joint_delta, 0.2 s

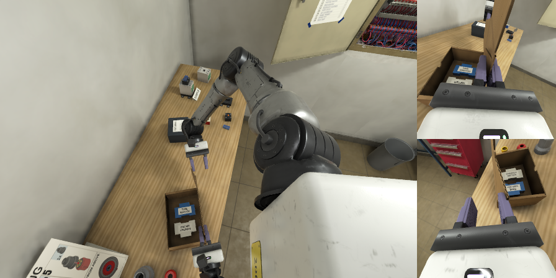R joints 32 75 -90 88 -29 66 -142, 232 -395 165, -27 87 -41, 96 29 0, 43. L joints 9 18 -85 97 -116 -13 -52, 193 -160 165, 29 -96 -3, -96 -29 0, 6. Torso joints 621. Base. Head -85 57. Camera 166 -69 897, 5 -54 -84, -100 -9 0

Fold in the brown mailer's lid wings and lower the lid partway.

R516480507503488488535501 L500500500501499502499494 B500500500
